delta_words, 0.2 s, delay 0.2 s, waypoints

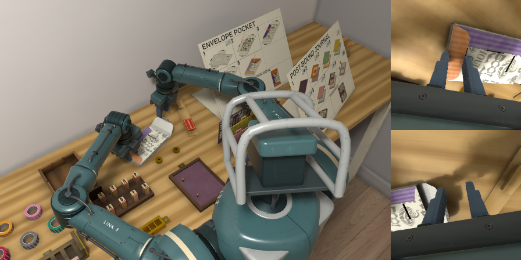R -127 963 1018, -14 99 9, 55 0 84, 32. L -224 976 815, 4 97 22, 54 -21 81, 23. Base. Camera 1010, 0 72 69, 100 0 0

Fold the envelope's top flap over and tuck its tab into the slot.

R right 15 down 15 away 20 tipaway 9 cw 1 tipright 6 open 1 L down 6 tipaway 0 open 1 B500500500
